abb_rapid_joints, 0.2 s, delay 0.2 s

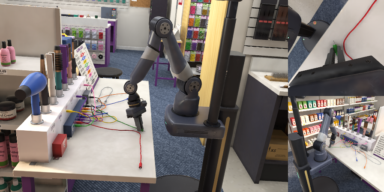R joints -21 39 112 24 44 -144, 320 165 15, -28 19 -94, 57 82 0, 11. Torso joints 523. Base. Camera 350 1421 661, -3 -94 -35, -100 0 7
MoveAbsJ [-20.6,38.6,111.6,23.9,44.1,-144.0], vmax, fine, tool0;
g_MoveTo 10.9;
Set_torso [523.0];
Set_base [0.0,0.0,0.0];

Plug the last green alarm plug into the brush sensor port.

MoveAbsJ [-17.9,30.5,110.3,23.3,50.9,-132.9], vmax, fine, tool0;
g_MoveTo 0.0;
Set_base [0.2,0.0,0.0];
